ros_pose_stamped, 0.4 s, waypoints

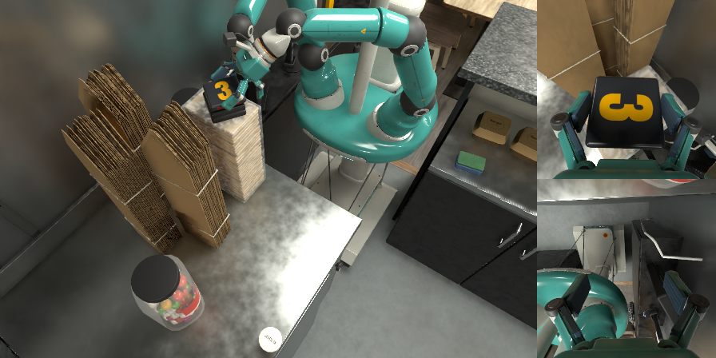R 341 -280 191, 0 0 -100, 0 -100 0, 96. L 554 -178 406, 66 -46 -60, -57 -82 1, 89. Camera 1017 329 1049, -42 -34 -84, -58 81 -3
right_pose: {position: {x: 0.3410, y: -0.2800, z: 0.1909}, orientation: {x: -1.000, y: 0.000, z: 0.001, w: 0.000}}
right_gripper: {position: 0.0960}
left_pose: {position: {x: 0.5544, y: -0.1775, z: 0.4064}, orientation: {x: 0.852, y: -0.267, z: 0.428, w: 0.138}}
left_gripper: {position: 0.0889}

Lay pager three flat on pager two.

right_pose: {position: {x: 0.3402, y: -0.2795, z: 0.1914}, orientation: {x: -1.000, y: 0.000, z: 0.000, w: 0.000}}
left_pose: {position: {x: 0.5575, y: -0.1804, z: 0.3999}, orientation: {x: 0.851, y: -0.266, z: 0.431, w: 0.139}}
left_gripper: {position: 0.0790}
